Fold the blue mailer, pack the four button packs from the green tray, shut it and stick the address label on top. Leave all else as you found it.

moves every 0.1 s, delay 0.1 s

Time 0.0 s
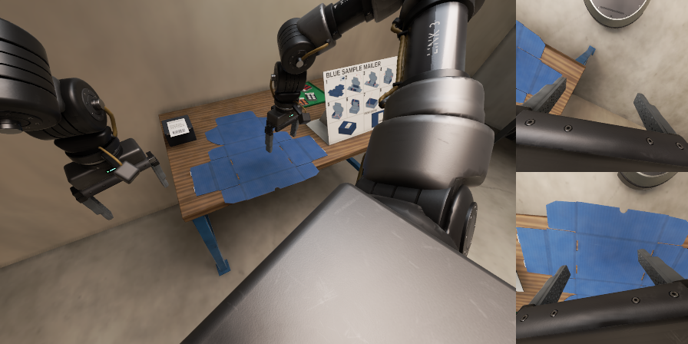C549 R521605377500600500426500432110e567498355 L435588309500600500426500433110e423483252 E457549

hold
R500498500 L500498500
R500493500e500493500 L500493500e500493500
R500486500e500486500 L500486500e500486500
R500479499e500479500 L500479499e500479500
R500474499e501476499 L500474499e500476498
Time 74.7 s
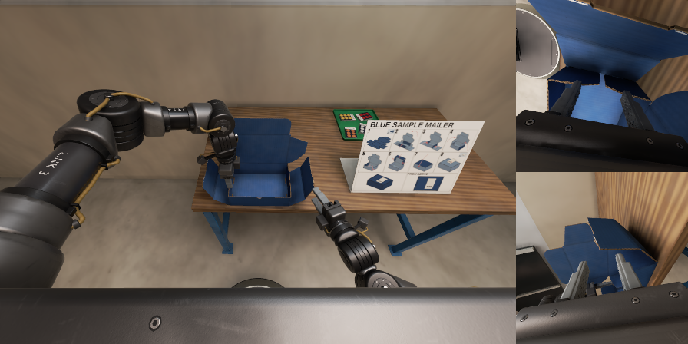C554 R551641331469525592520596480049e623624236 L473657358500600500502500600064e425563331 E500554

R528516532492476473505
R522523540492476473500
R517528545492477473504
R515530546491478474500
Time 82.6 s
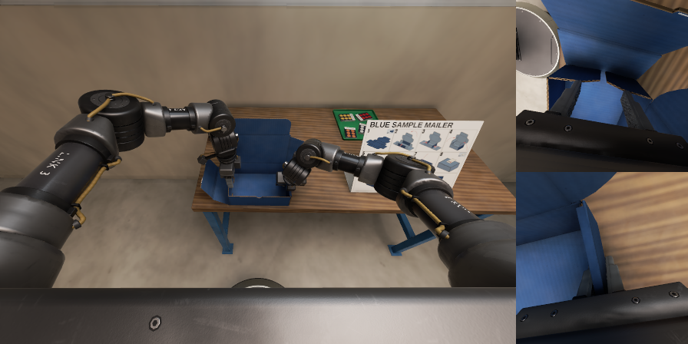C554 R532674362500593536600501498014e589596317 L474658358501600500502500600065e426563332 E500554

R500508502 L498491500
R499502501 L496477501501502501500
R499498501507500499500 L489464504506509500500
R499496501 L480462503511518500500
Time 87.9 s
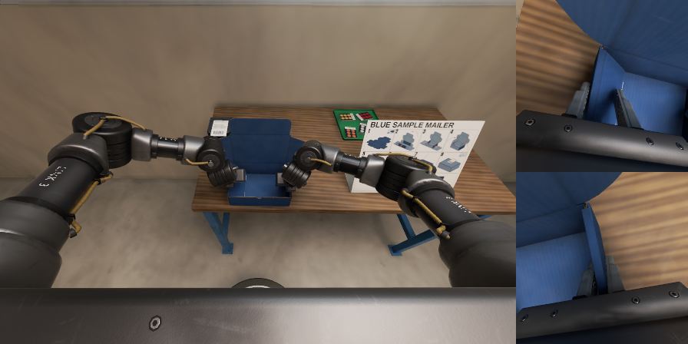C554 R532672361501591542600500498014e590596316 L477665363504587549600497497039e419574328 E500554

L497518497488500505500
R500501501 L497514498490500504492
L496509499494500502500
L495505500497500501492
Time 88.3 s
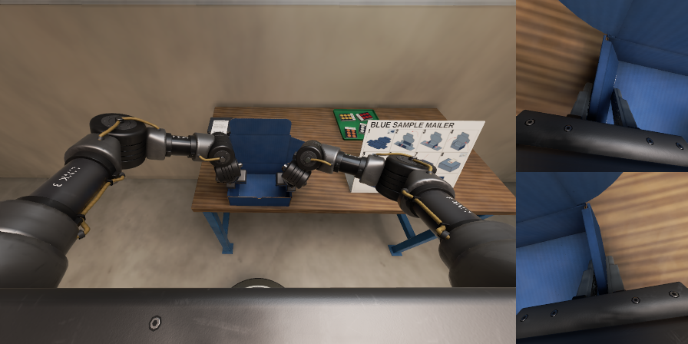C554 R532672361501591542600500498014e590596316 L476670363498593536600503497030e424575328 E500554

L492505500
L490504500498500502492
L490504500
L492503500499500503492
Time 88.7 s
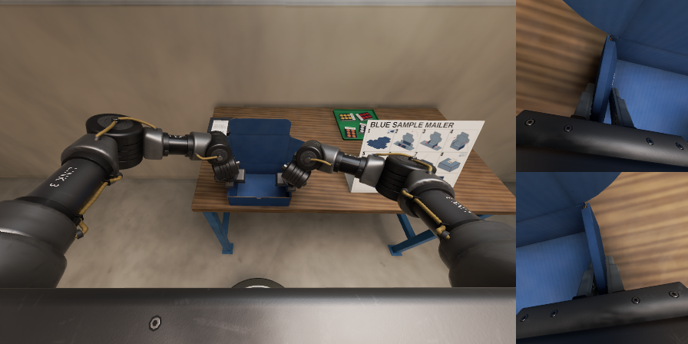C554 R531672361501591541600500498014e590596316 L474670362501594535600500497023e420575328 E500554

L494503500499500502500
L495502500499500500492
L496502500499500497500
L498502500500500496493
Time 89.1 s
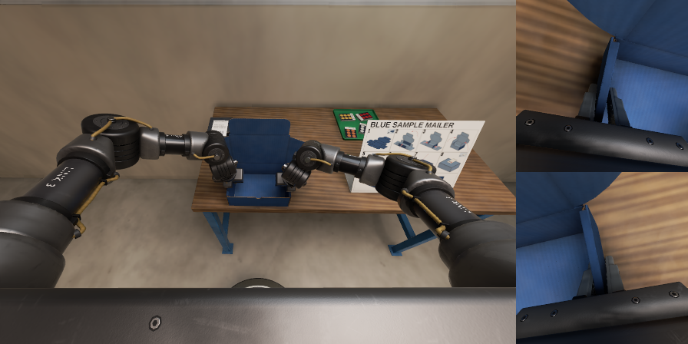C554 R531672361501591541600500498014e590596316 L473670362502594534600499497016e419575328 E500554

L498502500500500500500
L499502501500500504495
hold
L500501501500500502496
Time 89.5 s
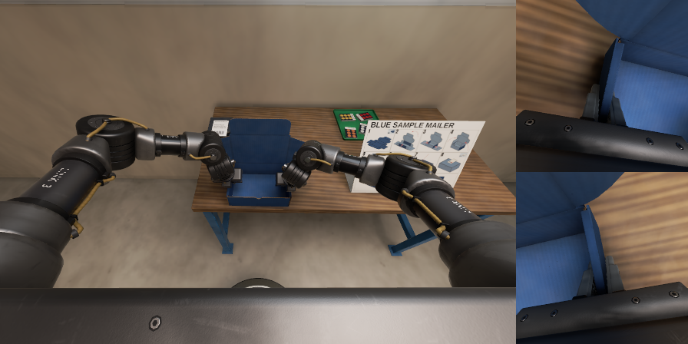C554 R532672361501591541600500498014e590596316 L473670362502594535600499497010e419575327 E500554

L499501500
L499501500499500501497
L499501500499500500497
L499501500500500500497
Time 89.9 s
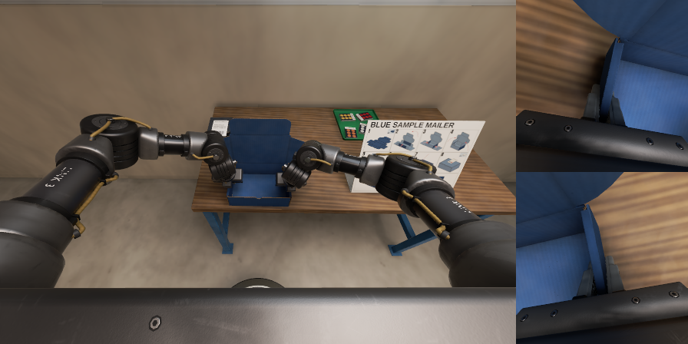C554 R532672361501591541600500498014e590596316 L473670362501594535600500497009e419575327 E500554

L499501500500500500497
L500501501499500500497
L500501501499501500497
L500501500500500500497
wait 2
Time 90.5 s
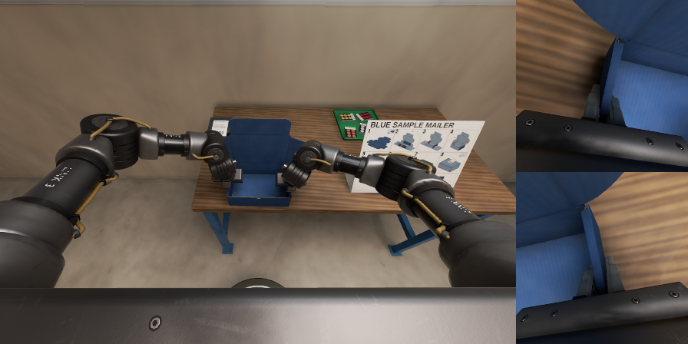C554 R532672361501591541600500498014e590596316 L473670362501594535600500497008e419575327 E500554

hold
L500503500504500500500
L500506500508500500500
L500509500508500500509
L500513499e500507498
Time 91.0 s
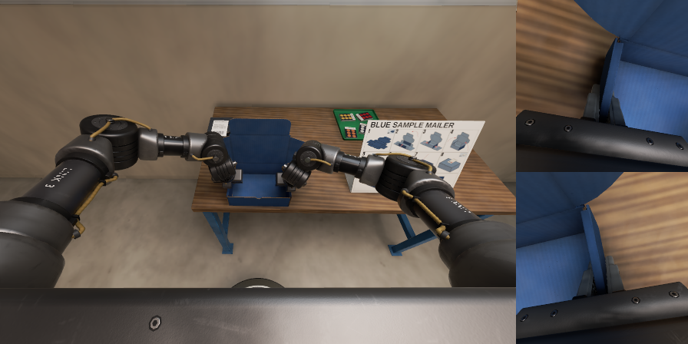C554 R532672361501591542600500498014e590596316 L473670363501593538600500497009e418575327 E500554

L499516498
L499519498501500500510
L499515500501500500504
L499515501
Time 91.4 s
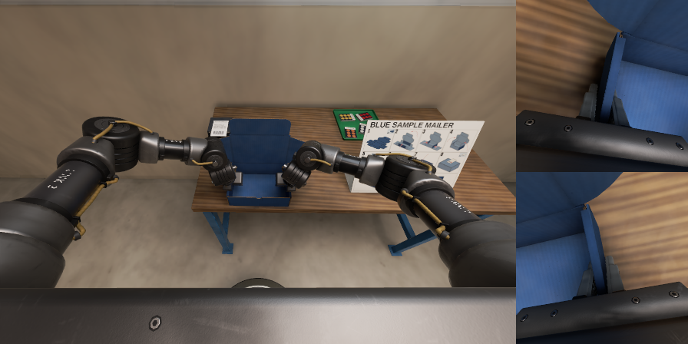C554 R531672361501591542600500498014e590596316 L473673363501592540600500497019e418577327 E500554

L499517501
L499519502
hold
hold
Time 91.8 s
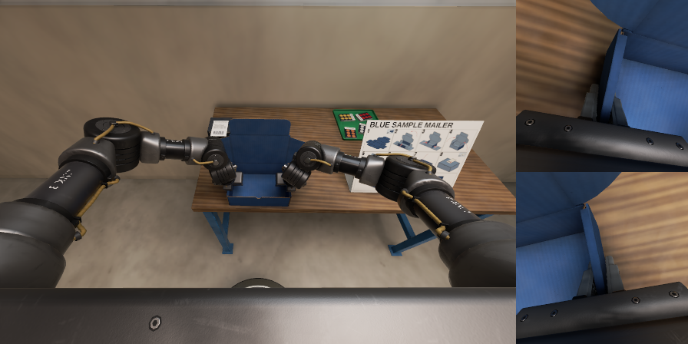C554 R531672361501591542600500498014e590596317 L473673363501593538600500497013e419577328 E500554

L498517503
hold
hold
R499499503 L498508504
R499496503 L498499504
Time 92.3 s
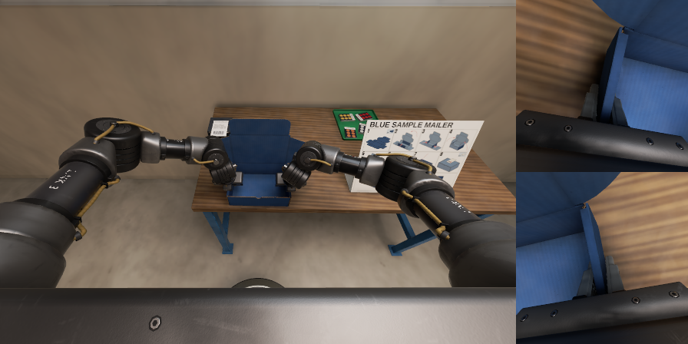C554 R531672361501591542600500498014e590596317 L472673362501593536600500497013e419577328 E500554

R498494502 L499492504
R499494501 L499488503
R499496499 L500490501
R500498499 L500494500503500500500
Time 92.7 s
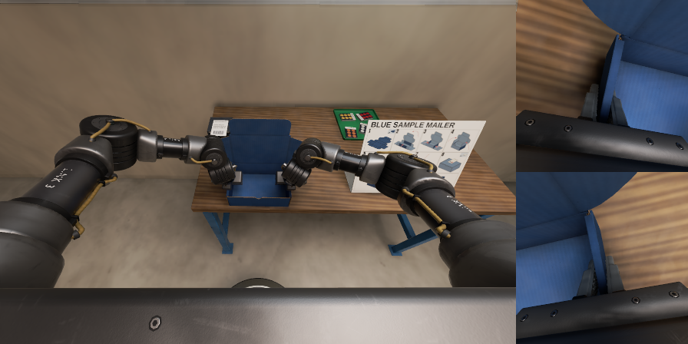C554 R531669361501591542600500498014e590595316 L472670362501591541600500497013e418575327 E500554

hold
R500501500500500500494 L500500501501500500493
hold
hold
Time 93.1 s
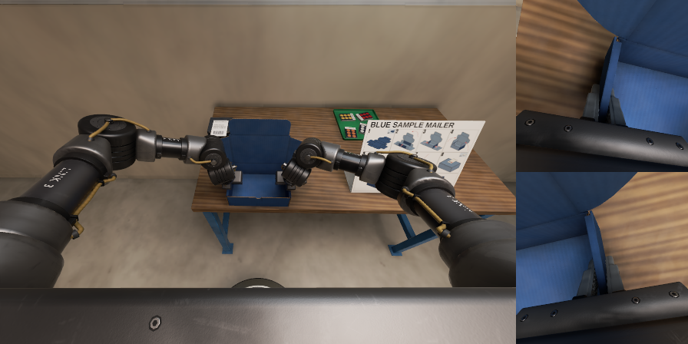C554 R531669361501591542600500498014e590595316 L472669362501591542600500497009e417575327 E500554

hold
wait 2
R499499500500500500497 L501499500
R498494500 L500495499
R497488500500499500500 L499489498500499500500
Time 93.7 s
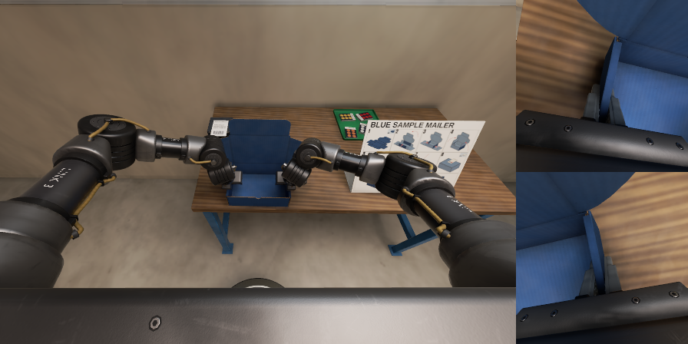C554 R531670361501591542600500497009e590595316 L472669362501591542600500497009e417575327 E500554

R495484500500498500500 L497485496500498500500
R495485500500497501500e498487507 L496485496500498500500
R496490501500498501500 L497490497
R498495501
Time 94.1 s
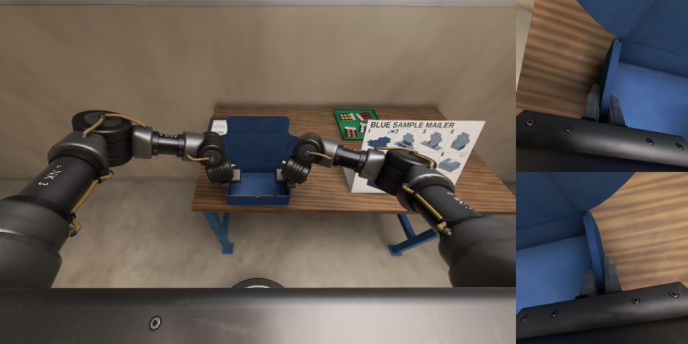C554 R530664361500591542600500500009e589590319 L471664361500591542600500500009e416572328 E500554

L501499499500500500500
hold
hold
B500500502
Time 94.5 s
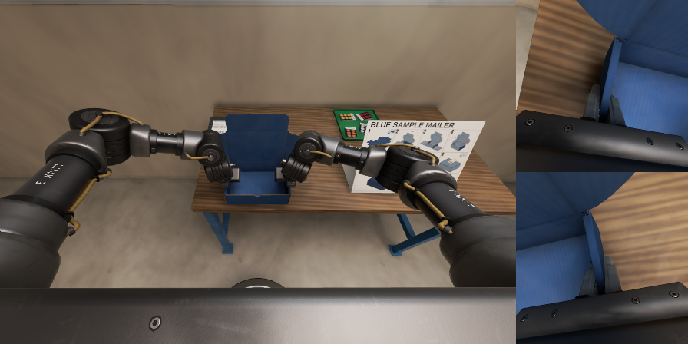C554 R530664361500591542600500500009e589590319 L471664361500591542600500500009e416572327 E500554

L501500500 B501500506
B502500512
B504500519
B505500525
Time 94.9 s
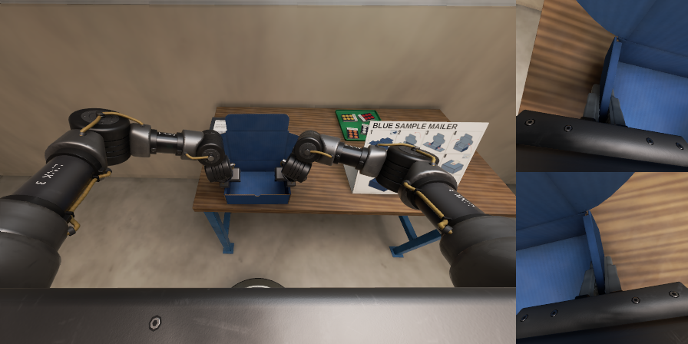C554 R530664361500591542600500500009e588590320 L471664361500591542600500500009e415572327 E500554

R498499500 L499500500 B507500531
R498499500 B508500538
B508500543
B509500549
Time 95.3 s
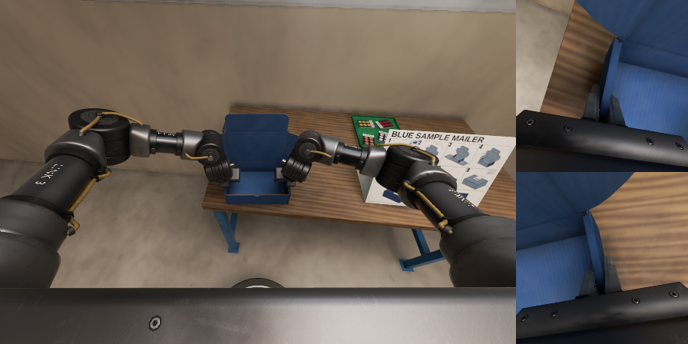C554 R530664361500591542600500500009e587590321 L470664361500591542600500500009e414571326 E500554

R498499500 B511501554
L500500499 B512501560
B513501563
B514501568
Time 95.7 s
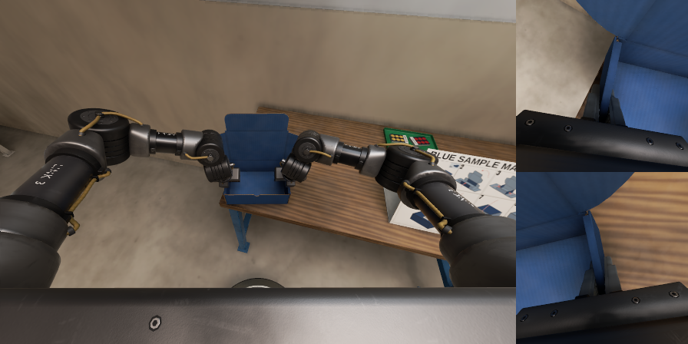C554 R529664361500591542600500500009e588590319 L470664361500591542600500500009e415571328 E500554

B515501572
B515501576
L500499499 B516501580
R498499500 B516501582
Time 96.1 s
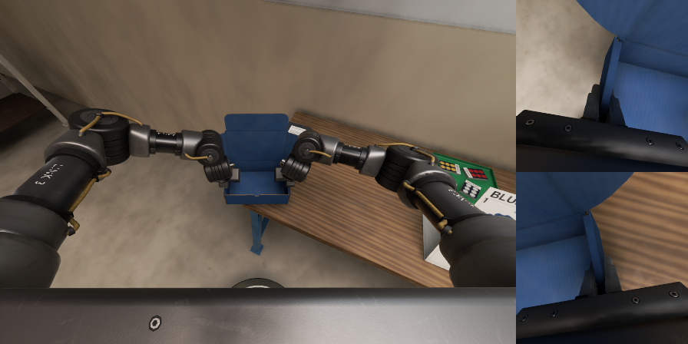C554 R529664361500591542600500500009e588590319 L470664361500591542600500500009e415572327 E500554

B516501583
L500500499500500500500 B517502585
B518502587
B518502588
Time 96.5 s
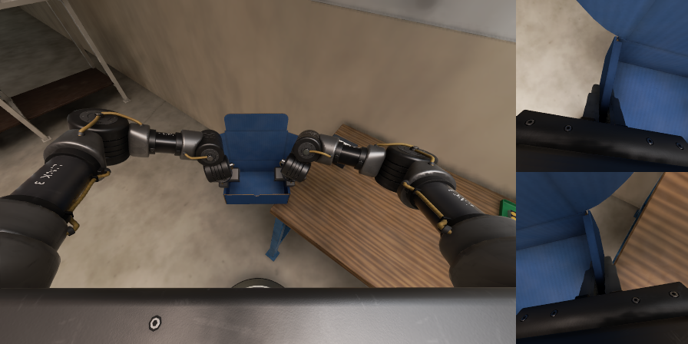C554 R529664361500591542600500500009e588590319 L470664361500591542600500500009e415571327 E500554

B517502586
B517502588
R499499499 B517502587
B517502586
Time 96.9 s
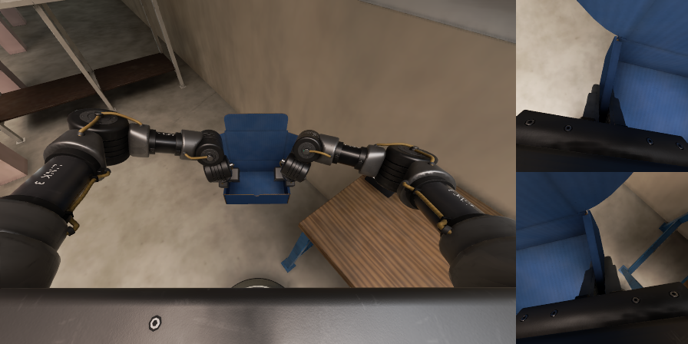C554 R529664361500591542600500500009e588590319 L470664360500591542600500500009e415571327 E500554

B517502584
L501500500 B517502582
B516502580
B515502576
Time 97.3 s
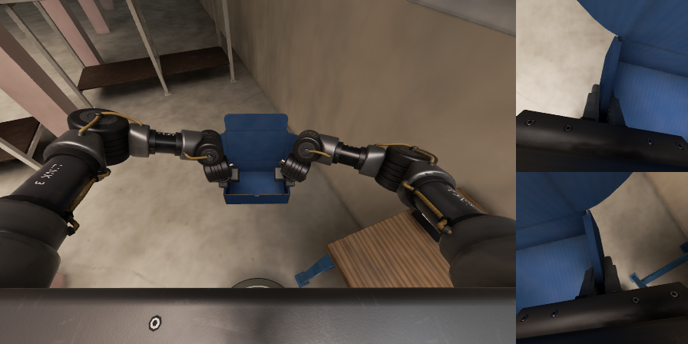C554 R529664361500591542600500500009e586590322 L470664360500591542600500500009e412571326 E500554

B515502574
B514501569
B513501566
B512501561
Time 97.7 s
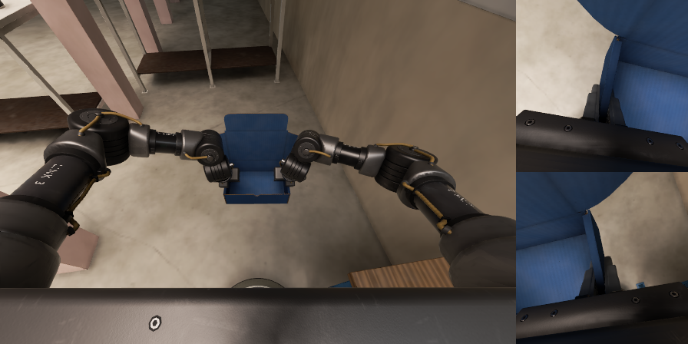C554 R529664361500591542600500500009e586590322 L470664361500591542600500500009e413571326 E500554

R500499499 L502499499 B511501557
B510501552
R500499499 B509501548
B508501542
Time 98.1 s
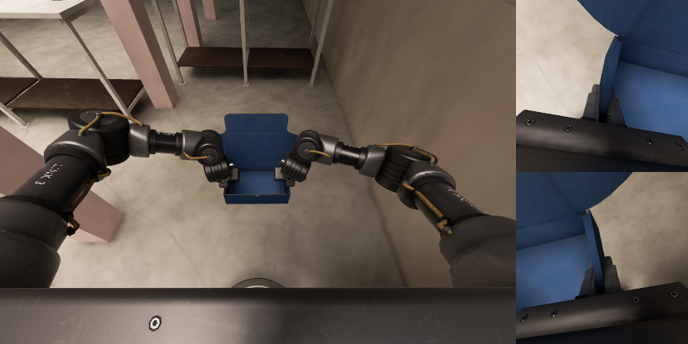C554 R529664361500591542600500500009e587590321 L470664361500591542600500500009e414571326 E500554

B507501536
R501500499 L502500500 B506501529
B504501523
B503501516
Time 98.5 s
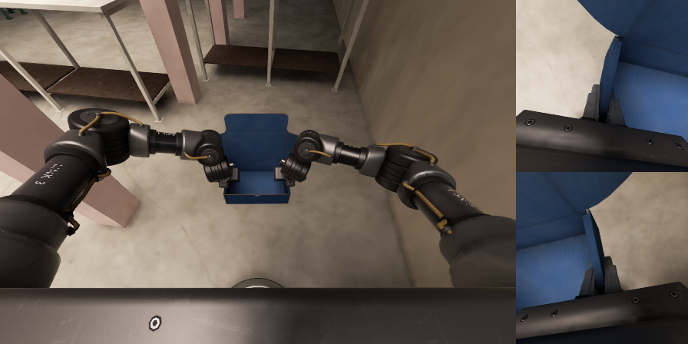C554 R529664361500591542600500500009e589590319 L470664361500591542600500500009e416571327 E500554

R501499499 L503499499 B502501510
B500501504
B495501500
L501499500 B488501498
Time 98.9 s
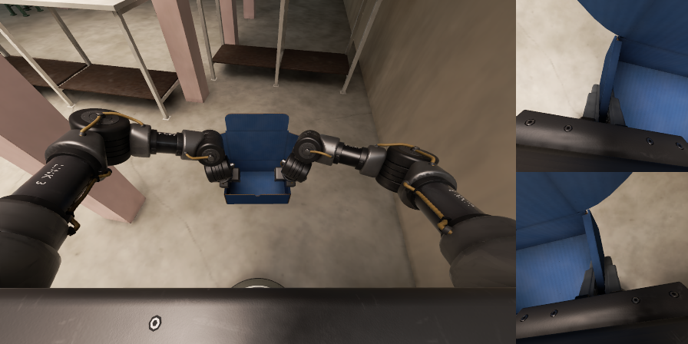C554 R530664361500591542600500500009e589590318 L471664360500591542600500500009e416572327 E500554

B481501498
B474501499
B467501500
B460500499
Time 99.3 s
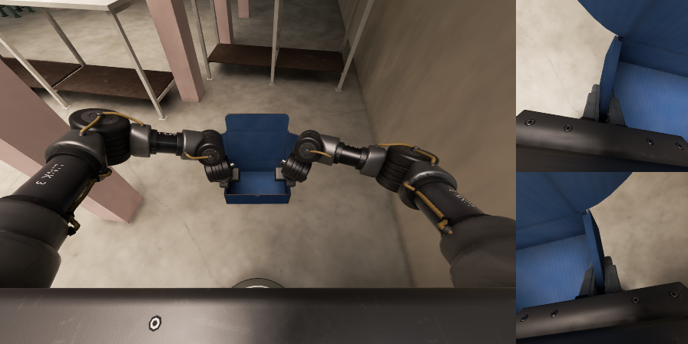C554 R530664361500591542600500500009e589590316 L471664360500591542600500500009e416571325 E500554

B455500498
B449500495
B444500493
B439500492
